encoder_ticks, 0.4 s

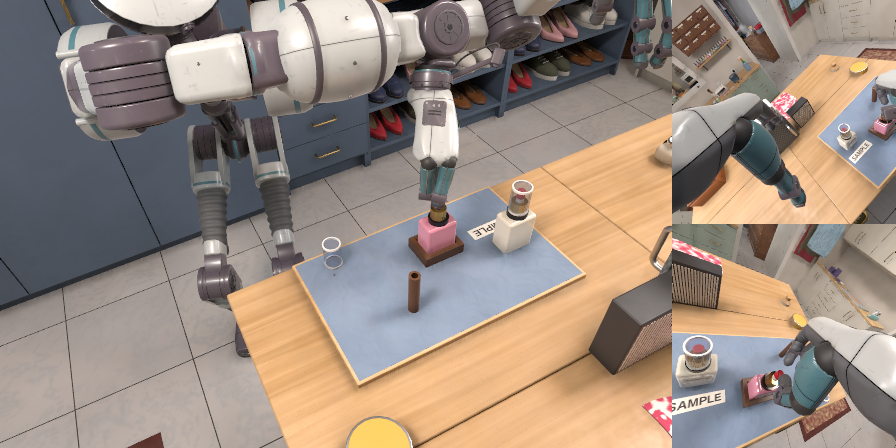R joints 151 -21 -89 85 -97 105 -59, 520 413 1028, 1 -1 -100, 95 -31 2, 8, tips 24 38 133, 26 78 135, 8 54 92. L joints -32 84 121 96 93 -106 1, 456 699 1233, 0 0 -100, -100 0 0, 119, tips 21 14 152, 30 -130 154, 6 -130 154. Torso joints 287. Camera 1145 214 1606, -71 3 -70, 13 99 -8
3770,1804,1038,3018,939,3243,1379,8,24,38,133,26,78,135,8,54,92,1680,3004,3424,3139,3109,847,2057,119,21,14,152,30,-130,154,6,-130,154,287

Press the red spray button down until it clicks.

3769,1804,1038,3018,939,3243,1379,0,24,43,133,27,70,135,8,54,92,1680,3004,3424,3139,3109,847,2057,119,21,14,152,30,-130,154,6,-130,154,287
